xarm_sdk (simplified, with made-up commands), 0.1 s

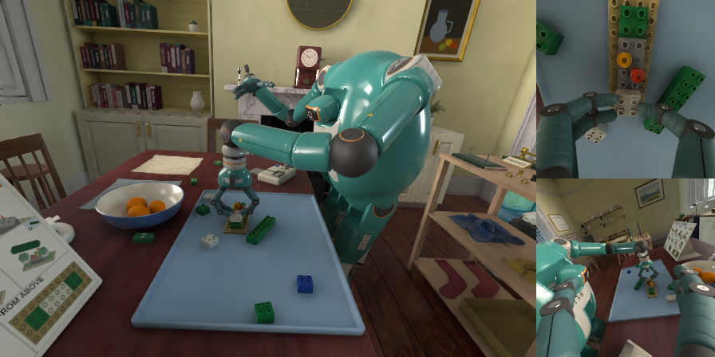R 351 -217 375, 8 99 -11, 95 -11 -28, 126, tips 0 -75 146, 12 74 147, -12 74 147. L 463 193 54, -1 0 -100, -97 24 1, 25, tips 0 24 130, 12 -18 131, -12 -18 131. Base. Camera 526 843 427, -22 -90 -37, -98 21 5
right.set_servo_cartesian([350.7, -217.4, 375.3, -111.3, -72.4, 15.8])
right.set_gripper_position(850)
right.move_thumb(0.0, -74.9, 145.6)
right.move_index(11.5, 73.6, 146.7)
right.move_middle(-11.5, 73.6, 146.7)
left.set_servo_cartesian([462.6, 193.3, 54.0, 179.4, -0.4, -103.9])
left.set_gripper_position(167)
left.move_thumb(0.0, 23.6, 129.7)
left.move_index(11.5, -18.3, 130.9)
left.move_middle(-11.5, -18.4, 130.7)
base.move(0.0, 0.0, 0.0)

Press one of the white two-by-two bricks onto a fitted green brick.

right.set_servo_cartesian([352.0, -216.9, 375.3, -111.2, -72.3, 15.8])
left.set_servo_cartesian([461.8, 194.6, 37.9, 179.0, -0.4, -103.9])
left.set_gripper_position(65)
left.move_thumb(0.0, 4.9, 119.0)
left.move_index(11.5, -3.8, 123.7)
left.move_middle(-11.5, -3.3, 123.2)
base.move(0.1, 0.0, 0.0)
